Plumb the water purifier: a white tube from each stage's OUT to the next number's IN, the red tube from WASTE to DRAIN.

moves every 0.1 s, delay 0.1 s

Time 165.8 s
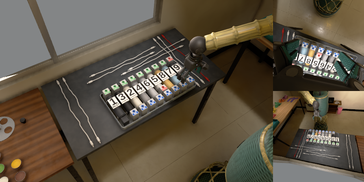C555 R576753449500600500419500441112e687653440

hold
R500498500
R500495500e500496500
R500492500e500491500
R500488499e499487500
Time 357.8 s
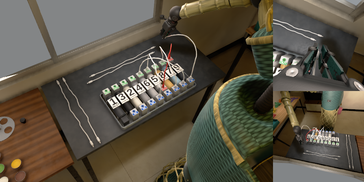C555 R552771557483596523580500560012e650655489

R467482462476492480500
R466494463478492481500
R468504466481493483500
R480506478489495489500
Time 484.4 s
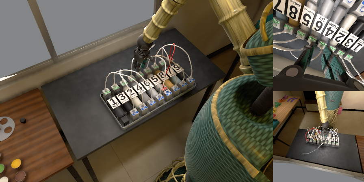C555 R508772487491599510428501431030e565610456

R507477523488490488500e526510525
R506480529486486483500e515521525
R507487536485483479500
R509499542486482477500
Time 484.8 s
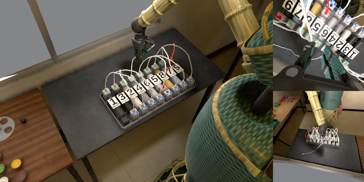C555 R511762498513599491442500418030e577615468

R511511545488480476500
R511518545490479475500
R510521545493478475503
R510524546495476476500
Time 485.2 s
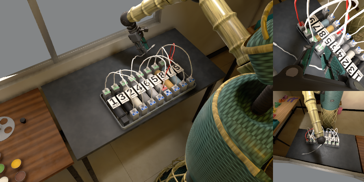C555 R516767518550585483469499405030e567638476

R511525547498475477500
R512527549501475478500
R512527550502474480503
R512527549504473483500e483551492
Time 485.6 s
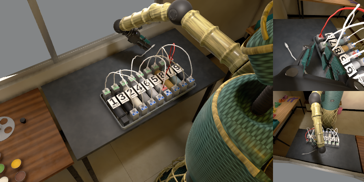C555 R522777539577564502504499400036e551667473

R513527549505472485500
R515527549506472488500
R514528549506472491505
R515527550505472493500
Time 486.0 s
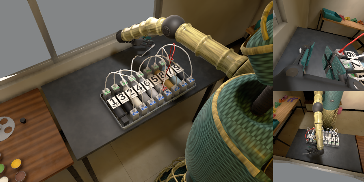C555 R528789560581546536541499409039e546686471

R515527547504473496500
R513528542503476498500e508511505
R510528534502480499503e509514505
R507527523501486500500e507518504
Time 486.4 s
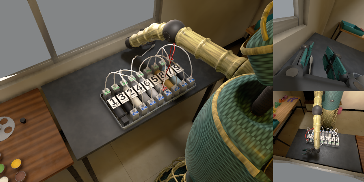C555 R535801579566539564570499429044e548694472

R503521513501491500500e504516501
R501516504
R499509501
R499504500
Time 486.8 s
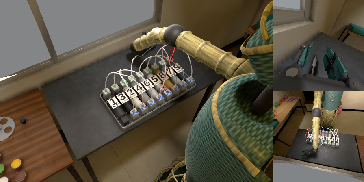C555 R537809584559538571577499436044e551701473

hold
hold
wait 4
R499499500
hold
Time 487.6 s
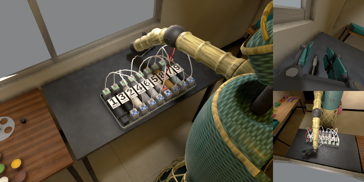C555 R537810584559538571577500437044e551702473

R499499499
hold
hold
R501507499500500500490
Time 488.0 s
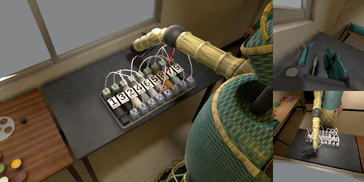C555 R536809584559538571577500437044e551702473

R501515498500500501483
R502521497
R501521498501500500500
R501517498
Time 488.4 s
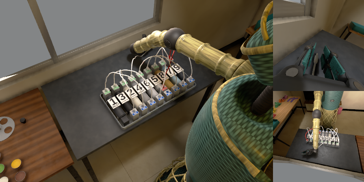C555 R537815584558539571577500436027e551708472

R500510499
hold
R500502499
R500500499
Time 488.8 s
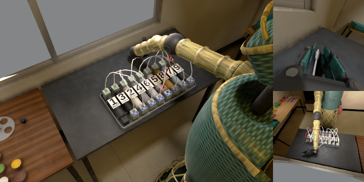C555 R537820583559538571577500436027e552714471

hold
hold
hold
R501501500
R501502500499501500500
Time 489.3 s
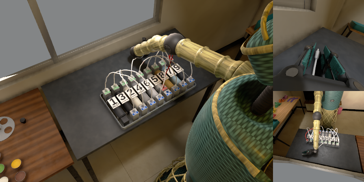C555 R537820583559538572577501436027e552714471

R501502500
R501503500
hold
R501503500500500500497
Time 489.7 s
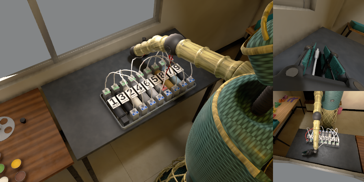C555 R537820583559538571577500436027e552715471

R501503500500500500490
R500503500500500500490
R500503501500500500483
hold
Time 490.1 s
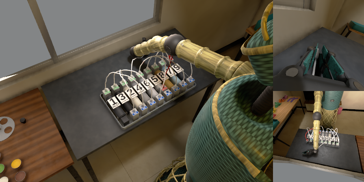C555 R537820583560538571577500436016e552716471

hold
hold
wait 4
R500499500
R501493500
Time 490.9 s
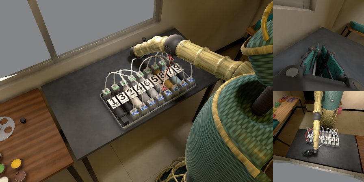C555 R537820583560538571577500436012e552716471

R502483498499502501500
R503473494500506501500
R508465488500512500500e500469507
R514461481499519500500
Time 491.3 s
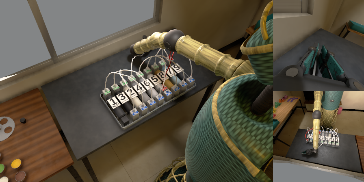C555 R538814582562539569574501433012e551707472

R520457475499526500500
R524456470499531501500
R525455466498533502500
R525455465498533502500
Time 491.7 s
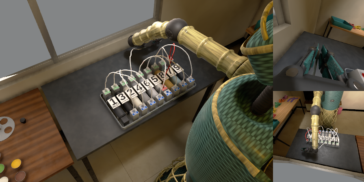C555 R546796572581540544547501412012e553692475

R525454465498532503500e520462514
R524454464498530504500e526456516
R523453463499529506500
R521453462500527507500
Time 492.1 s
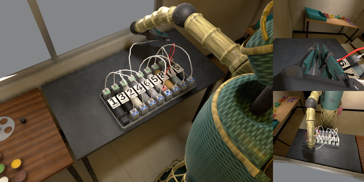C555 R556777556589545504504500400012e561673481

R520452461501526508500
R518454460501525509500
R516458456503525511500e548437502
R514463452505524513500e554435498
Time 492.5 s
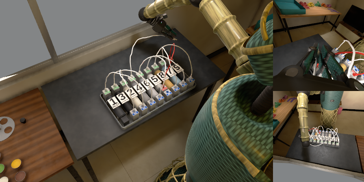C555 R565758539578556474468501405012e576646484

R512472446507523515500e558435492
R508481441510523517500
R504490437514521519500
R499497435517519521500
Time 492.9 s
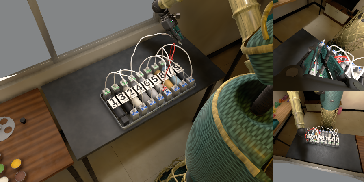C555 R570746516553575460438501421012e599618480

R495503436519515521500e546450470
R492506439520512520500e534457468
R490509447519509517500e510463467
R489512456518506514500e484469465
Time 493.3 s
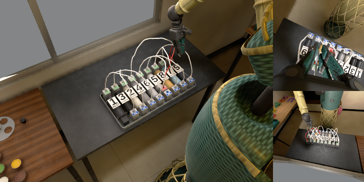C555 R568747489520595476422501437012e617596466

R489515461516504513500e462474461
R491516468513503511500e450481462
R493517475511502509500e444491466
R494519480509501507500
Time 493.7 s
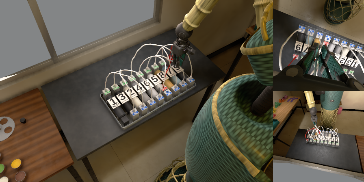C555 R563753472501600500418500443012e602585450

R495520482509501506500
R494520481509501506500
R494526479509501507500e424526466
R493533480510500507500e429538477
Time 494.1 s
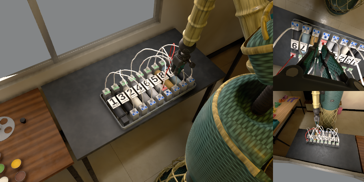C555 R561762464491599514416500445012e572587435

R494538483510500507500e437546488
R495543485508500506500e452552506
R496545487507500505500e467554523
R498540492505500503500e483546531
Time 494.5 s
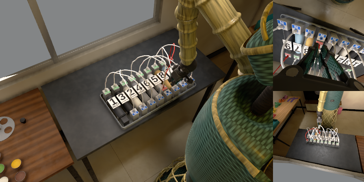C555 R558778457482594527416500445012e545606430

R500531496e495534530
R501519499500500501500e503520524
R500510500e505510516
R499504499e504504508
